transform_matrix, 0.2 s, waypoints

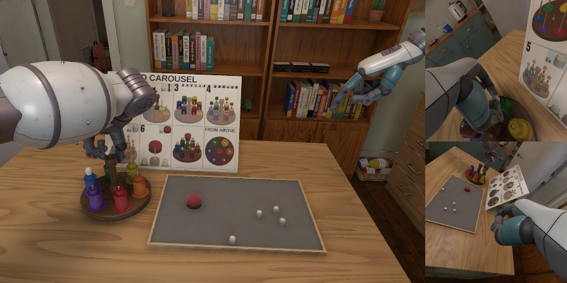R 802 -261 251, 0 0 -100, 39 92 0, 0, tips 44 96 117, 40 136 150, 8 50 80. L 849 417 83, 1 0 -100, -32 -95 0, 2, tips 24 -41 132, 27 -71 135, 9 -56 78. Camera 181 204 530, 86 -10 -50, -10 -99 3
right matrix: -0.919 0.394 0.003 0.802 0.394 0.919 0.001 -0.261 -0.003 0.002 -1.000 0.251; gripper: 0.000; thumb: 0.044 0.096 0.117; index: 0.040 0.136 0.150; middle: 0.008 0.050 0.080
left matrix: 0.946 -0.324 0.009 0.849 -0.324 -0.946 -0.002 0.417 0.009 -0.001 -1.000 0.083; gripper: 0.002; thumb: 0.024 -0.041 0.132; index: 0.027 -0.071 0.135; middle: 0.009 -0.056 0.078

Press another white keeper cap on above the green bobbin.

right matrix: -0.919 0.394 0.004 0.802 0.394 0.919 0.001 -0.261 -0.003 0.002 -1.000 0.251; index: 0.040 0.136 0.149; middle: 0.008 0.049 0.080
left matrix: 0.946 -0.324 0.010 0.849 -0.324 -0.946 -0.002 0.417 0.010 -0.002 -1.000 0.082; gripper: 0.000; thumb: 0.025 -0.047 0.130; index: 0.028 -0.066 0.132
